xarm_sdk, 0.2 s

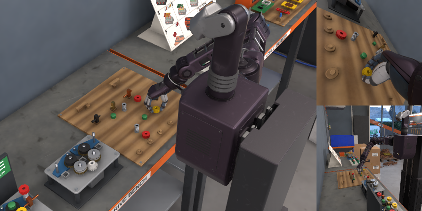R 412 -267 903, 0 0 -100, 76 65 0, 21, tips 13 23 104, 20 56 105, 5 57 105, -8 34 54, -17 33 49. Base. Camera -275 717 1990, 42 -61 -67, -81 -59 3
arm.set_servo_cartesian([411.8, -267.5, 902.8, 180.0, -0.1, 130.7])
arm.set_gripper_position(219)
arm.move_thumb(12.8, 23.0, 104.3)
arm.move_index(19.9, 56.0, 105.3)
arm.move_middle(5.4, 56.8, 105.3)
arm.move_ring(-8.1, 33.9, 54.0)
arm.move_little(-17.5, 32.8, 48.9)
base.move(0.0, 0.0, 0.0)

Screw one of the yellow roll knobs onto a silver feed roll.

arm.set_servo_cartesian([412.5, -266.9, 904.4, 180.0, -0.1, 130.7])
arm.set_gripper_position(61)
arm.move_thumb(13.6, 35.8, 100.7)
arm.move_index(18.9, 50.0, 104.3)
arm.move_middle(5.3, 50.8, 103.7)
arm.move_ring(-8.2, 33.9, 52.7)
arm.move_little(-16.6, 32.8, 47.6)
